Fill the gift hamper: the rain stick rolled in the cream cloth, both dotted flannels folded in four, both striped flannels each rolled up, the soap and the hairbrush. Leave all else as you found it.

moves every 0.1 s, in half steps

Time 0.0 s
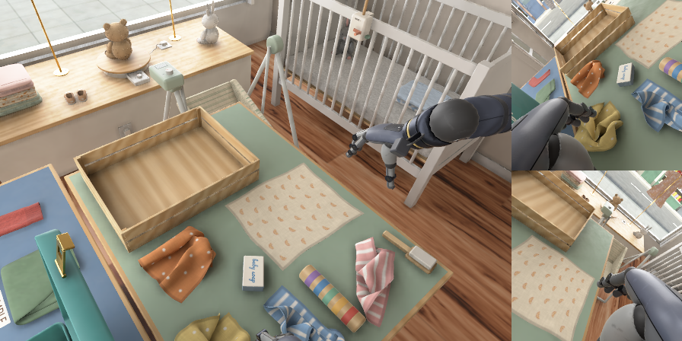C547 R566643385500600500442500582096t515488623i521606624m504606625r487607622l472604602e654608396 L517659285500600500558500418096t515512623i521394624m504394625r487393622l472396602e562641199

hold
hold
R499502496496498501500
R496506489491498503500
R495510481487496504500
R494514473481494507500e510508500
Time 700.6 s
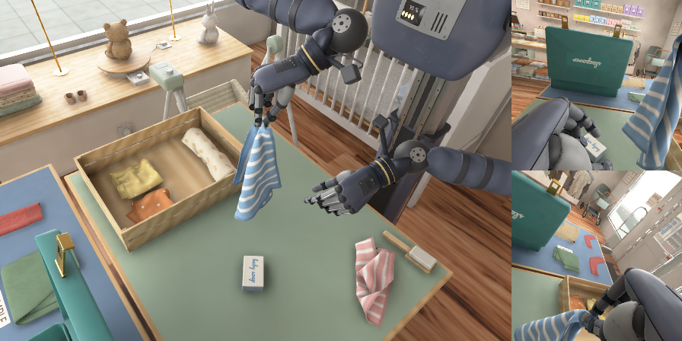C547 R504613387479598497404479483000t515539625i516553626m507545563r490543556l478542551e484566452 L534654375426563524546520586019t515477624i515429626m506457574r490460566l478461560e660631366

R498498500500516498500e505468483 L482498513520480501500
R500498500500514500500e507472481 L481498515518480501500
R498498500500514500500e507476481 L479498515518482501500
R498500500500514500500e511480482 L479500515518482499500
R498500500500516500500e511478480 L482498513520480499500
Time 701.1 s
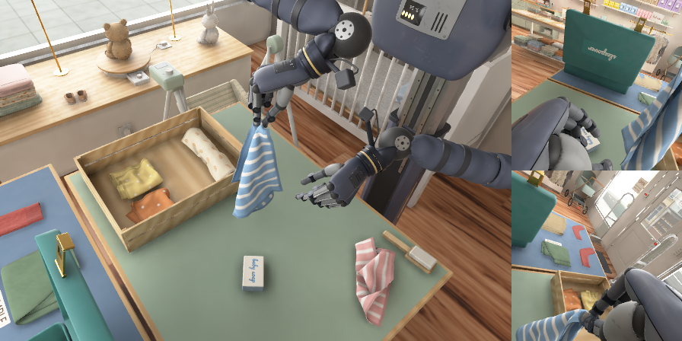C547 R503613387479598499402479496000t515539625i516553626m507545563r490543556l478542551e485559447 L529654379422558522530504595019t515477624i515429626m506457574r490460566l478461560e654637378

R498500500500516500500e509476483 L482498513520480501500
R498498498500514500500 L484498514518482501500
R498498498500512500500e506482489 L484498512514484500500
R500502500500508500500 L488500510512488500500
R500500500500506500500e505482493 L491500507508492499500
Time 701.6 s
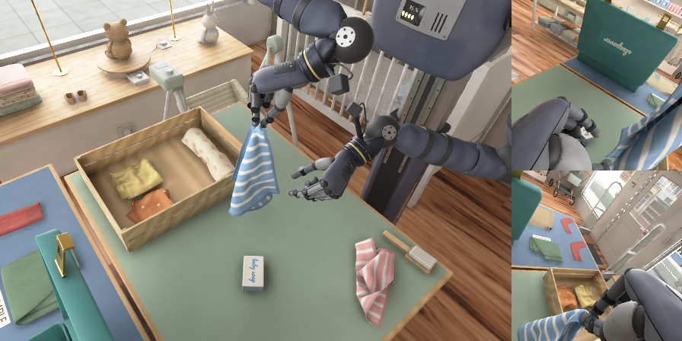C547 R503613386479598501403479507000t515539625i516553626m507545563r490543556l478542551e487554443 L525653381419555519516490598019t515477624i515429626m506457574r490460566l478461560e647640389

L495500503
L498498502502498500500
hold
hold
hold
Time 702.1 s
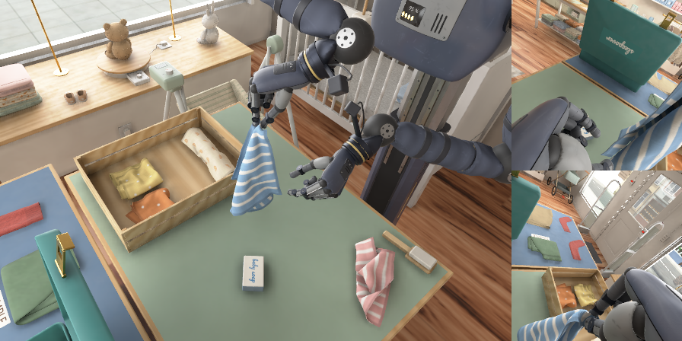C547 R503613386479598502403479508000t515539625i516553626m507545563r490543556l478542551e488552443 L524653382418555518515489598019t515477624i515429626m506457574r490460566l478461560e646641390

hold
hold
hold
hold
hold
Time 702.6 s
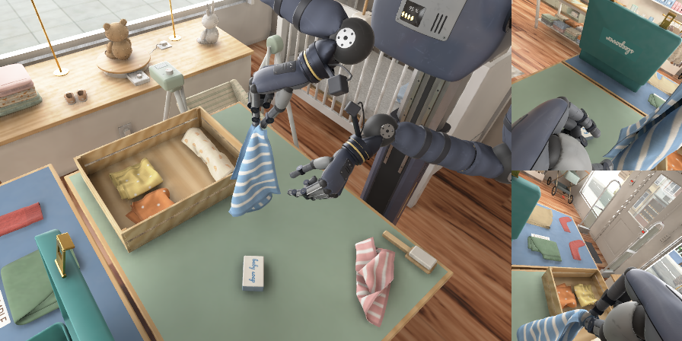C547 R503613386479598502403479508000t515539625i516553626m507545563r490543556l478542551e488552443 L524653382418555518515489598019t515477624i515429626m506457574r490460566l478461560e646641390

hold
hold
L496504499t500498500i500504499e496496489
L490506500t500493499i501509498m500500499r500500499l501500498e489496480
L484510499t500498500i500503500m500499500r499500500l501500500e483498481
L480514501t501493499i501507499m500500499r500500498l500500499e478502484
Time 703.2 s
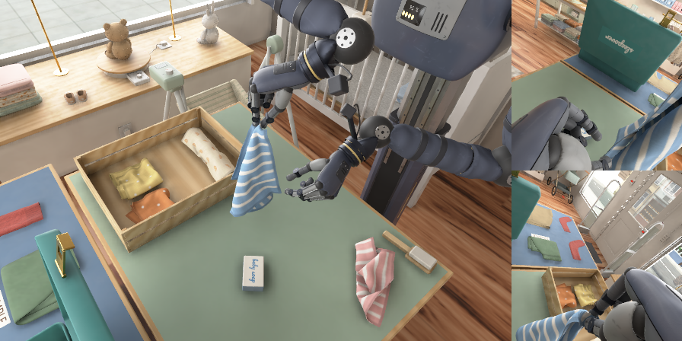C547 R503613386479598502403479508000t515539625i516553626m507545563r490543556l478542551e488552443 L522655382418555518515489598012t515473624i515434625m506456573r490460566l479461559e644641387

L475516502t500499500i500500501m500500501r500500501l500500501e475502492
L473518502t500502501i500498501e476502500
L475516502r500500501e477502504
L477516502e479502505
L482512501
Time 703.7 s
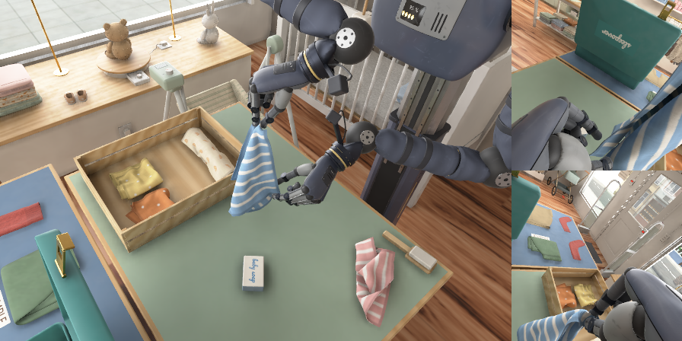C547 R503613386479598502403479508000t515539625i516553626m507545563r490543556l478542551e488552443 L515659382418555518515489598014t515474625i516433626m506457574r490460566l479461560e638641387

L488508500
L494504501
hold
hold
hold
Lt500493500i500507500
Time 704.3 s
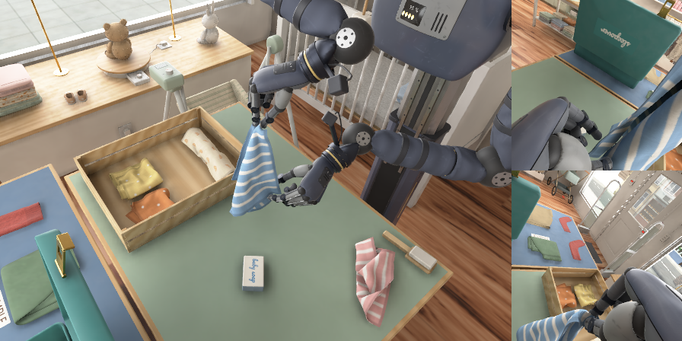C547 R503613386479598502403479508000t515539625i516553626m507545563r490543556l478542551e488552443 L514660382418555518515489598014t515474625i516433626m506457574r490460566l479461560e636641387

hold
Lt500493500i500508500
Lt500494500i501507500
Lt500495500i501507500
Lt500495500i501508499
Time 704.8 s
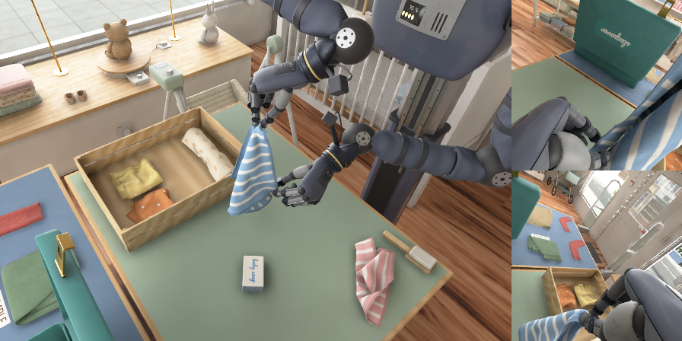C547 R503613386479598502403479508000t515539625i516553626m507545563r490543556l478542551e488552443 L514660382418555518515489598000t515463625i516445626m506457574r490460566l479461560e636641387

Lt500494500
Lt500494500i501504499
Lt500492499i501506498
Li500503499
Lt500492497i501509497m500500499r500500499l500500499
